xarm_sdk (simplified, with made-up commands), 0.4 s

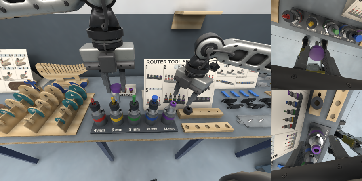R 350 -274 179, 0 0 -100, -94 -33 0, 58. L 345 -4 287, 0 0 -100, -14 -99 0, 33. Base. Camera 122 -18 463, 73 -16 -66, -21 -98 0
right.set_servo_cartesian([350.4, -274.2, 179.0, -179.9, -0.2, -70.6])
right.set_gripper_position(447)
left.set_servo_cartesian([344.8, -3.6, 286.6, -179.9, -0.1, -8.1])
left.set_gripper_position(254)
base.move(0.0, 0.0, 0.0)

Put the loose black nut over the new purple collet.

right.set_servo_cartesian([352.5, -296.8, 172.7, -179.8, 0.0, -52.6])
left.set_servo_cartesian([344.6, -3.7, 287.1, -179.9, -0.1, -8.1])
left.set_gripper_position(177)
